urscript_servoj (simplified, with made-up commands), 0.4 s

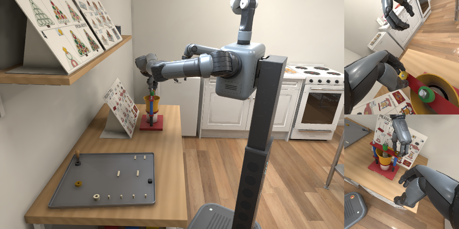R joints 24 72 -20 116 88 -73 13, 514 -255 273, -32 13 -94, 83 51 -21, 40, tips 17 18 124, 26 75 125, 6 75 124, -15 75 121. L joints 73 24 -63 66 96 -60 -39, 636 -75 227, 0 1 -100, -7 100 1, 26, tips 17 -25 124, 25 -67 125, 6 -67 124, -14 -43 57. Torso joints 841. Base. Camera -258 1271 739, 44 -81 -40, -87 -49 3
right: servoj([0.4141, 1.2619, -0.3476, 2.0218, 1.5409, -1.2690, 0.2241])
right: rq_move(149)
right: set_thumb([0.017, 0.018, 0.124])
right: set_index([0.026, 0.075, 0.125])
right: set_middle([0.006, 0.075, 0.124])
right: set_ring([-0.015, 0.075, 0.121])
left: servoj([1.2691, 0.4219, -1.1042, 1.1501, 1.6803, -1.0537, -0.6854])
left: rq_move(187)
left: set_thumb([0.017, -0.025, 0.124])
left: set_index([0.025, -0.067, 0.125])
left: set_middle([0.006, -0.067, 0.124])
left: set_ring([-0.014, -0.043, 0.057])
set_torso([0.841])
set_base([0.000, 0.000, 0.0000])

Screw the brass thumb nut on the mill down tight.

right: servoj([0.4157, 1.2608, -0.3490, 2.0186, 1.5409, -1.2699, 0.2219])
right: set_middle([0.006, 0.074, 0.124])
right: set_ring([-0.015, 0.076, 0.121])
left: servoj([1.2213, 0.5591, -1.2706, 1.5059, 1.0600, -0.8685, 0.4667])
left: rq_move(185)
left: set_thumb([0.017, -0.024, 0.123])
left: set_middle([0.006, -0.068, 0.125])
